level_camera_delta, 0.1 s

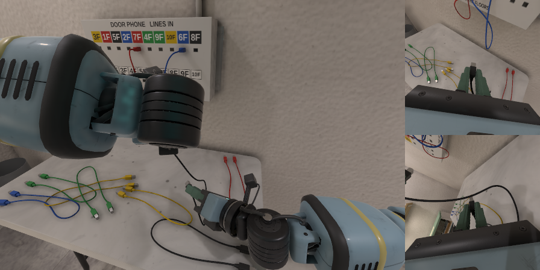R -25 356 310, -67 24 70, 62 70 36, 12. L -87 202 337, -25 59 77, 97 10 24, 14. Base. Head 2 31. Camera 1206, 0 51 86, 100 0 0

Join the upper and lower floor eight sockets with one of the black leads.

R501502503500500500488 L501502504499500500486 B528490537
